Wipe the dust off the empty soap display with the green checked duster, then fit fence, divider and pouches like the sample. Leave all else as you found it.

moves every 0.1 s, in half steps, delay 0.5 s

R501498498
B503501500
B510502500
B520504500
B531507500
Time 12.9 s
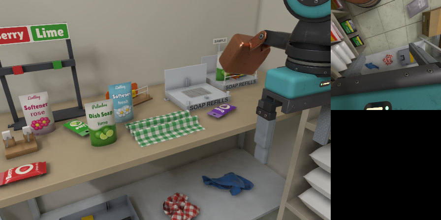C526 R546557334500600500407500463110

B541509500
B549511500
B556512500
B562513500
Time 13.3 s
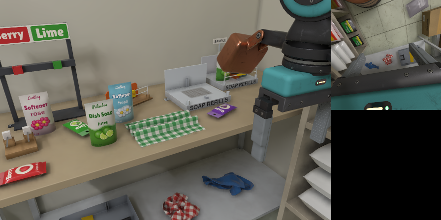C526 R543557338500600500407500463110

B566514500
B568515500
B568515500
B567514500
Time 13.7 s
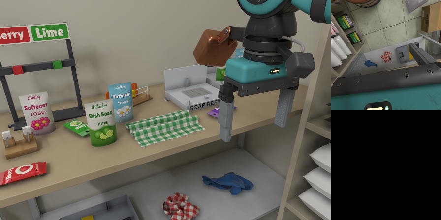C526 R533557353500600500407500463110

B565514500
B561513500
B555512499
B548510499
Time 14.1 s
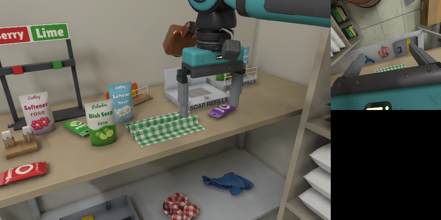C526 R517557377500600500407500463110

B539509500
B530507501
B520504500
B509502500
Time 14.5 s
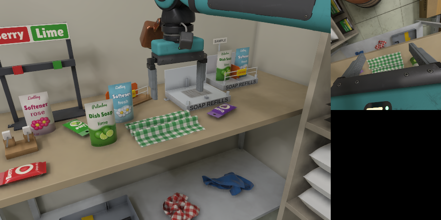C526 R501557402500600500407500463110

hold
hold
hold
hold
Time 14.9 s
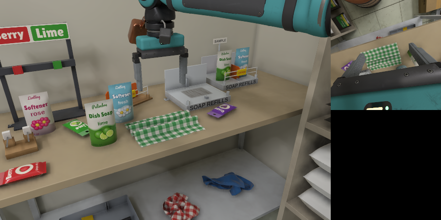C526 R494557411500600500407500463110

hold
hold
hold
E496514
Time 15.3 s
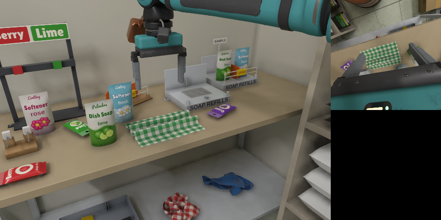C526 R494557411500600500407500463110

E489541
E480576
E472607
E468625
E467627
E471611
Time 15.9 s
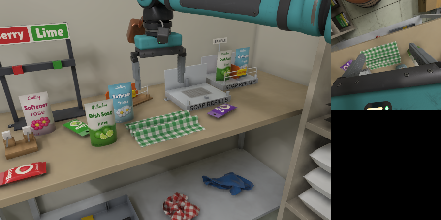C526 R494557411500600500407500463110

E479579
hold
hold
hold
